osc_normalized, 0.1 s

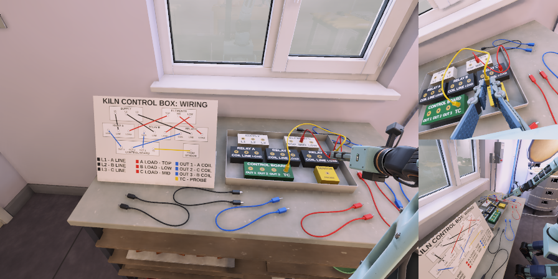R 510 -230 135, 77 4 -64, -2 -100 -9, 11. Base. Camera 5 142 589, 77 6 -63, 8 -100 0

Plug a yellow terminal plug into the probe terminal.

[-0.006, -0.005, -0.077, -0.036, -0.006, 0.010, 1.00, 0.000, 0.000, 0.000]
